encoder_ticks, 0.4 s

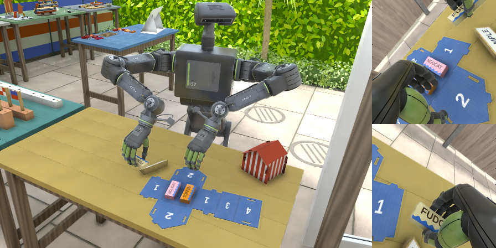R joints 98 29 -109 92 58 -75 96, 584 -145 882, 0 1 -100, 91 -41 0, 31, tips 15 25 124, 21 70 125, 4 70 125, -13 70 121, -28 68 109. L joints 108 30 -122 103 67 -39 58, 525 66 879, 0 1 -100, -87 50 1, 47, tips 15 -16 124, 21 -78 126, 4 -78 125, -13 -78 122, -28 -81 109. Torso joints 363. Base. Camera 1547 239 1578, -87 -19 -46, -23 97 5
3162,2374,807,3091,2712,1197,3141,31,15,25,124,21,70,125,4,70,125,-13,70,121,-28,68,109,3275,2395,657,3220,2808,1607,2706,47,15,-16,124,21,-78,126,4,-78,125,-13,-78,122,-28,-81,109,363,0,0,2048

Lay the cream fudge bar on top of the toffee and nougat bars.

3163,2374,807,3093,2711,1197,3142,16,16,36,121,20,62,124,4,67,124,-12,68,121,-27,69,109,3276,2395,657,3221,2807,1606,2707,47,15,-16,124,21,-79,126,4,-77,125,-13,-79,122,-27,-81,110,363,21,-15,2183
